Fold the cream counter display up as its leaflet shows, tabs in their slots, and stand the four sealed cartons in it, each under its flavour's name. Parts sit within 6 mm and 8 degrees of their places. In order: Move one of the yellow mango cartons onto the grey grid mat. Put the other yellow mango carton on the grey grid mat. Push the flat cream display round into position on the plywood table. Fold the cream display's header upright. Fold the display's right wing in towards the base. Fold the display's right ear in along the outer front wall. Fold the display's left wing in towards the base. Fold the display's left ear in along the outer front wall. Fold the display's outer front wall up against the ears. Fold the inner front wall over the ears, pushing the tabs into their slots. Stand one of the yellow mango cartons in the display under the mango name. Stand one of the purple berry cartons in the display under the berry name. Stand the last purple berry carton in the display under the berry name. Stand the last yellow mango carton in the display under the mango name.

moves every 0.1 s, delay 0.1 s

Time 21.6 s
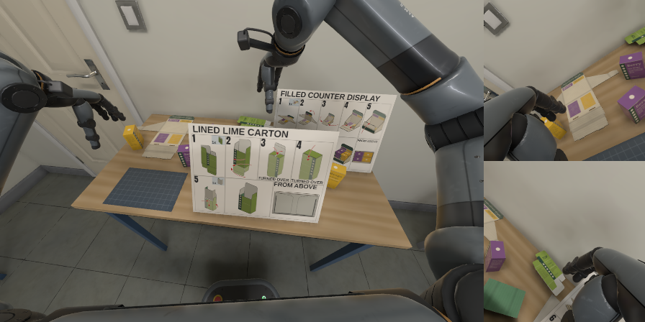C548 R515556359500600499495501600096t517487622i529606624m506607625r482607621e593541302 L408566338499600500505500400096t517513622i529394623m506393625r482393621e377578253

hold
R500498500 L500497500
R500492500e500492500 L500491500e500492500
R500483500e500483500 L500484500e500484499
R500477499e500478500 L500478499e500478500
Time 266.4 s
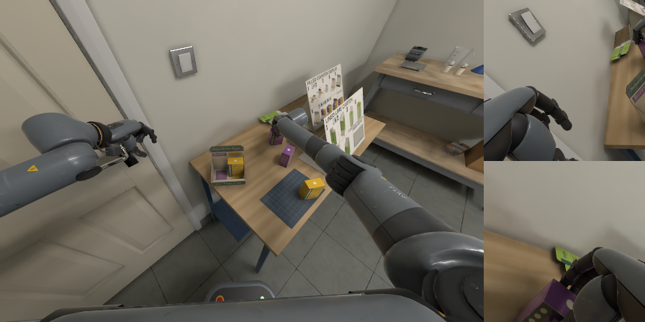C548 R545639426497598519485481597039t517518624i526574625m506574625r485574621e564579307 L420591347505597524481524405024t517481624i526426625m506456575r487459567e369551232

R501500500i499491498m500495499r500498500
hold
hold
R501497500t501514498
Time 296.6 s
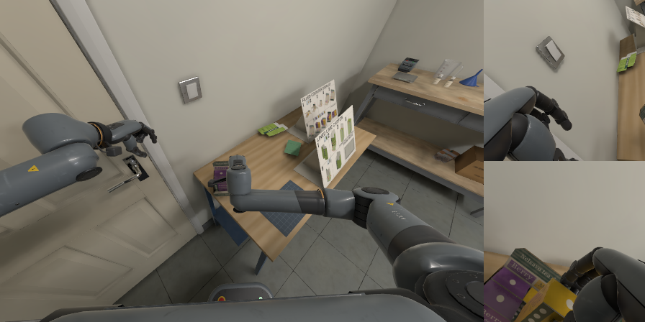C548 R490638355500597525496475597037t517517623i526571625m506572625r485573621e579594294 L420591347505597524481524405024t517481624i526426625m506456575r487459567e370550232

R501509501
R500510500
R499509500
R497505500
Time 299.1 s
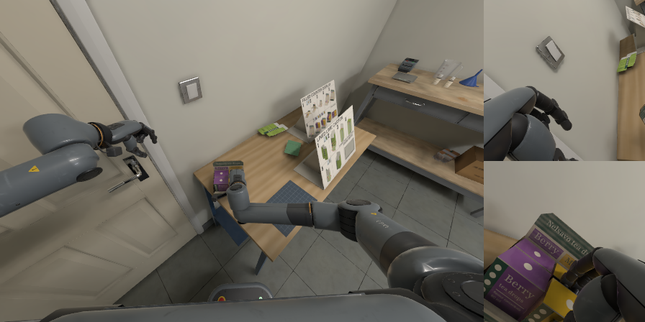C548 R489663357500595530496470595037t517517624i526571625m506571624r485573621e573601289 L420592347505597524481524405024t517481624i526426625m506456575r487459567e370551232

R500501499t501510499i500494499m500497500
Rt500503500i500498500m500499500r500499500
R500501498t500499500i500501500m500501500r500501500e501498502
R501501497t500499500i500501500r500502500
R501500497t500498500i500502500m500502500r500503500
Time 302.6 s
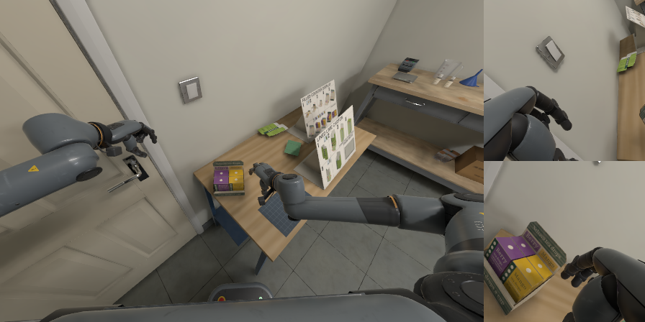C548 R515643345490597522460476588083t516497624i528597625m506596624r483597621e610576279 L420591347505597524481524405024t517481624i526426625m506456575r487459567e370550232

done
